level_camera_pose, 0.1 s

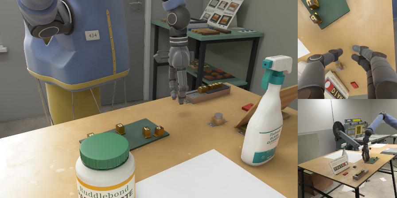R 117 366 848, 8 99 -7, -9 8 99, 25, tips 0 -25 177, 15 23 178, -15 24 178. Base. Camera 456, 1 41 91, 100 -2 0
R529592462508599493491508599025t500500500i500500500m500500500 B500500500

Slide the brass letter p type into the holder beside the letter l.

R520592447499600503519498598025
